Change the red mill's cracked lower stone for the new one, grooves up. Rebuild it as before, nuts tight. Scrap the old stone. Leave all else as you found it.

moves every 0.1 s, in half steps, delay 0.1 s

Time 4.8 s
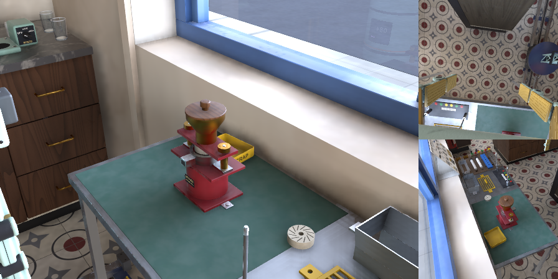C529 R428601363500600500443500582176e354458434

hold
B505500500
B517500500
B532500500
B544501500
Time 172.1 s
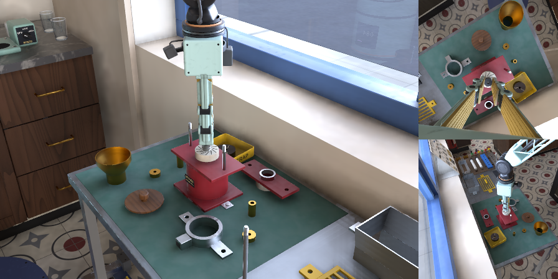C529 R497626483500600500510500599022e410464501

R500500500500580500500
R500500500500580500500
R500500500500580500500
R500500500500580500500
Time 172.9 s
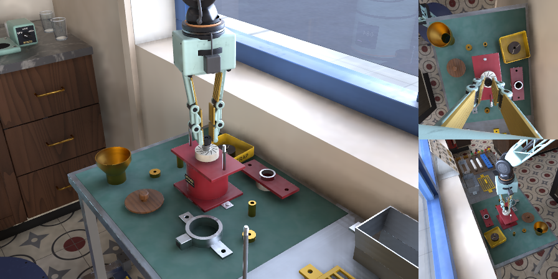C529 R497626483500600500596500526022e409464501

R500500500500582500500
R500500500500582500500
R500500500500580500500
R500500500500580500500
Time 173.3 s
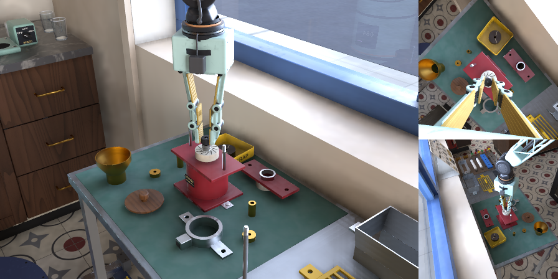C529 R497626483500600500594500467022e409464501

R500500500501582498500
R500500500500582500500
R500500500500580500500
R500500500501580498500
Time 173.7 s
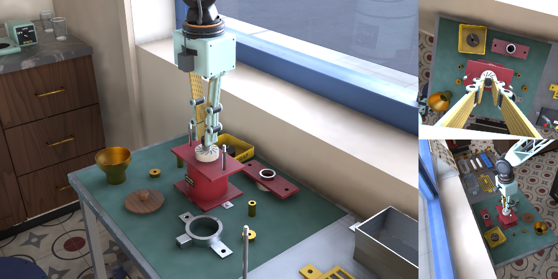C529 R497626483500600500559500419022e410464501

R500500500501582498500
R500500500500582500512
R500500500500560500500
R500500500500532500500
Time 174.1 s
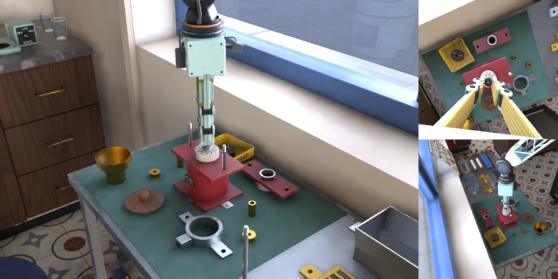C529 R497626483500600500504500400022e409464500

R500500500500512500500
hold
hold
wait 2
R500500500500466500500
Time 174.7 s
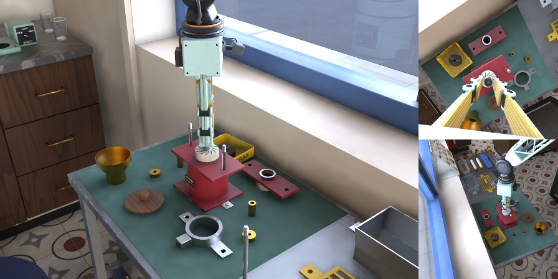C529 R497626483500600500495500400034e409463500

R500500500500432500500
R500500500500418500500
R500500500500420500500
R500500500500420500500
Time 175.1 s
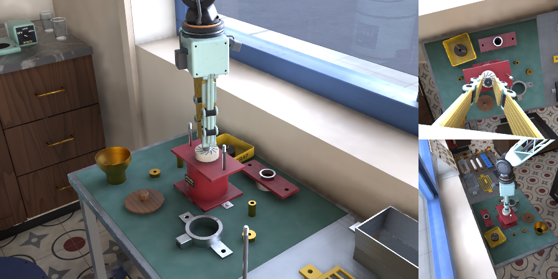C529 R497626483500600500534500406034e409464500

R500500500500418500500
R500500500500418500500
R500500500500420500500
R500500500500420500500
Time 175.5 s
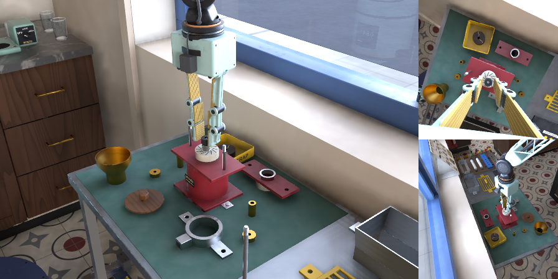C529 R497626483500600500582500442034e409464500

R500500500500420500500
R500500500500420500500
R500500500500418500500
R500500500500418500500
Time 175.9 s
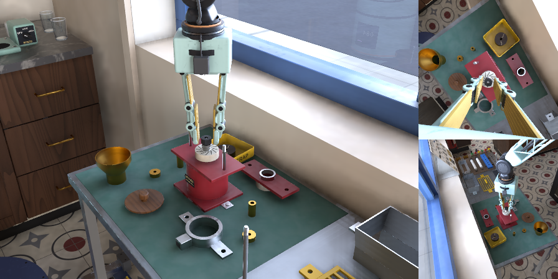C529 R497626483500600500600500498034e409464500

R500500500500418500500
R500500500500420500500
R500500500500420500500
R500500500500420500500
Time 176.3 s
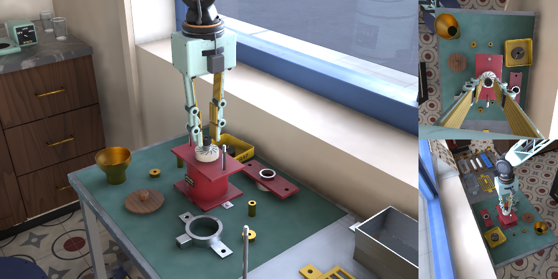C529 R497626483500600500583500556034e409464500

R500500500500420500500
R500500500500418500500
R500500500500418500500
R500500500500420500500
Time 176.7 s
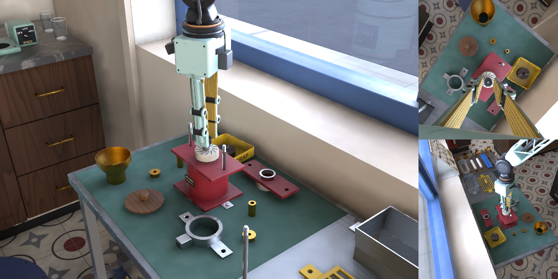C529 R496626483500600500537500593034e409464500

R500500500500420500500
R500500500500420500500
R500500500500420500500
R500500500500418500500
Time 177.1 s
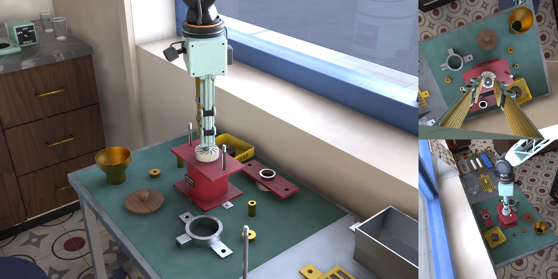C529 R496626483500600500477500597034e410464500

R500500500500418500500
R500500500500420500500
R500500500500420500500
R500500500500420500500
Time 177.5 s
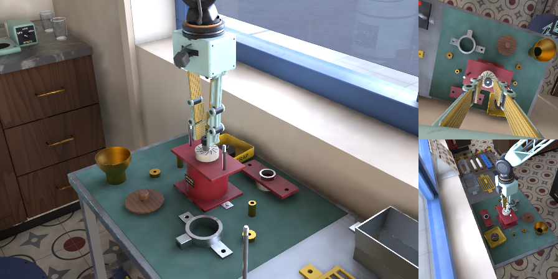C529 R496626483500600500426500567034e410464500

R500500500500418500500
R500500500501426498466
R500500500501452498500
R500500500500488500500
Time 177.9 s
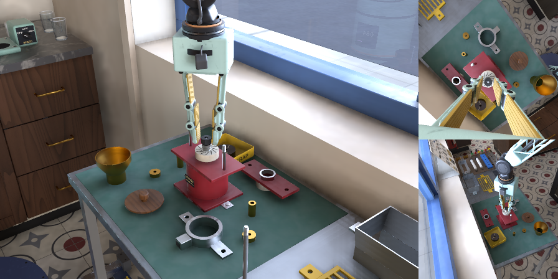C529 R497626483500600500401500515034e409464500

R500500500500534500500
R500500500500566500500
R500500500500580500500
R500500500500582500500
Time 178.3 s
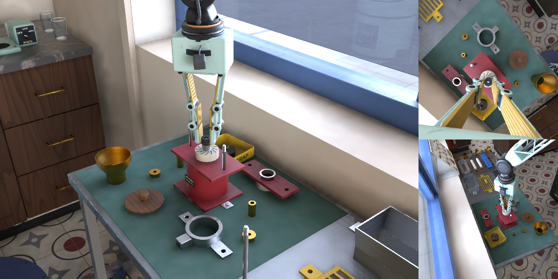C529 R497626483500600500405500531023e409463500

R500500500500582500500
R500500500500582500500
R500500500500582500500
R500500500500580500500
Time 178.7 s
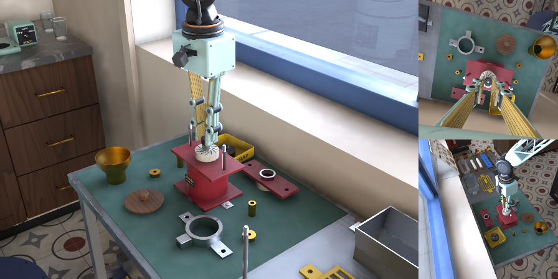C529 R497626483500600500440500580022e409463501

R500500500500580500500
R500500500500582500500
R500500500500582500500
R500500500500580500500
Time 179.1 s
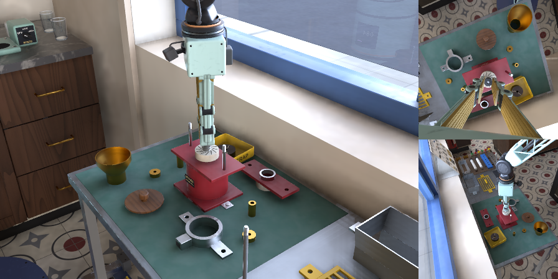C529 R497626483500600500496500600023e409463501

R500500500500582500500
R500500500500582500500
R500500500500580500500
R500500500500580500500
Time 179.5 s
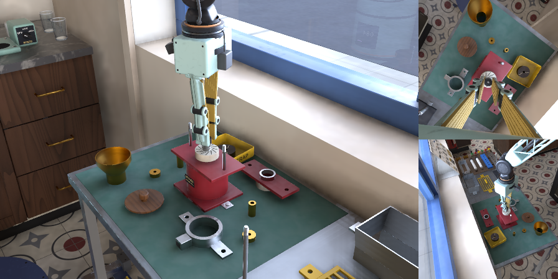C529 R497626483500600500554500584023e409464501

R500500500500582500500
R500500500500582500500
R500500500500580500500
R500500500502580501500
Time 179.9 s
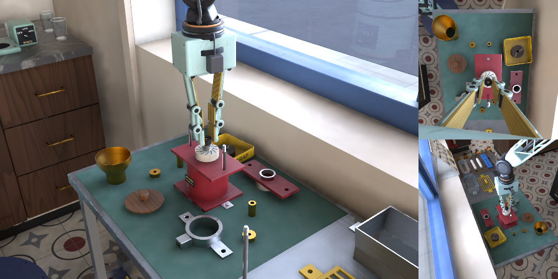C529 R497626483500600500592500539023e410464501

R500500500500582500500
R500500500500582500500
R499500502500580500500
R500500500501580498500
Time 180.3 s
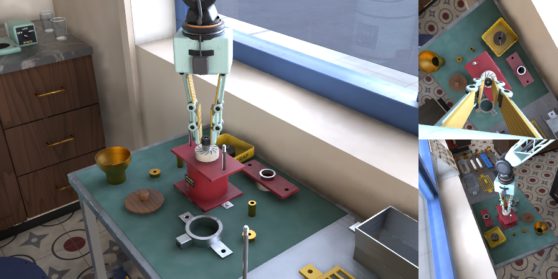C529 R497626483500600500598500479022e410464501

R500500500500582500500
R500500500500582500500
R500500500500582500500
R500500500501582498500
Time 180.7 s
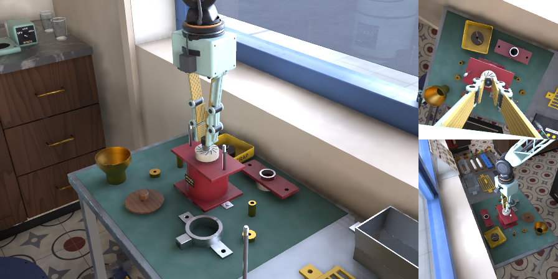C529 R497626483500600500569500428022e410464501

R500500500500580500500
R500500500500580500500
R500500500500568500512
R500500500500542500500
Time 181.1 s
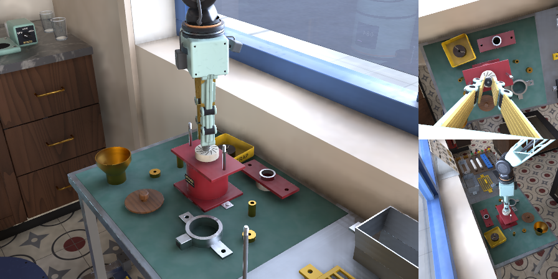C529 R496626483500600500516500401022e410464501

R500500500500520500500
hold
hold
hold
